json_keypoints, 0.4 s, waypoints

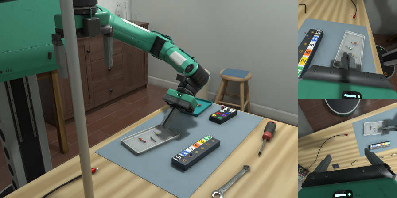R 577 -29 318, 0 0 -100, 0 100 0, 110. L 559 261 46, 3 -76 -65, -100 -4 0, 6. Camera 1142 -358 519, -67 62 -41, 68 73 -1
{"right": {"points": [577.6, -28.6, 438.1, 577.4, -93.8, 318.2, 577.3, 36.2, 318.0]}, "left": {"points": [555.6, 352.2, 123.1, 546.2, 260.2, 45.6, 571.8, 261.2, 45.5]}}

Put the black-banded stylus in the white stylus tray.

{"right": {"points": [577.3, -28.6, 438.2, 577.2, -93.7, 318.2, 577.1, 36.3, 318.1]}, "left": {"points": [558.2, 352.2, 108.6, 549.3, 260.2, 31.0, 574.0, 261.2, 31.0]}}
